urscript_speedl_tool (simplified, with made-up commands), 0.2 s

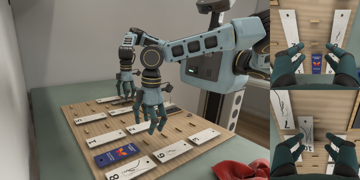R -41 298 822, 0 100 0, 54 0 -84, 56, tips 19 -36 131, 19 36 131, -19 35 131, -19 -37 131. L 53 273 481, 0 100 1, 53 1 -84, 55, tips 19 36 131, 19 -36 131, -19 -35 131, -19 36 131. Base. Camera 357, 1 31 95, 100 -3 0

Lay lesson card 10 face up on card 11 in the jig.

right: speedl(in_tool([0.000, 0.000, 0.000, 0.00, 0.00, 0.00]), a=5)
right: rq_move(127)
right: set_thumb([0.000, 0.000, 0.000])
right: set_index([0.000, 0.000, 0.000])
right: set_middle([0.000, 0.000, 0.000])
right: set_ring([0.000, 0.000, 0.000])
left: speedl(in_tool([-0.185, 0.147, 0.044, 0.00, 0.00, 0.00]), a=5)
left: rq_move(129)
left: set_thumb([0.000, 0.000, 0.000])
left: set_index([0.000, 0.000, 0.000])
left: set_middle([0.000, 0.000, 0.000])
left: set_ring([0.000, 0.000, 0.000])
set_base([0.000, 0.000, 0.00])
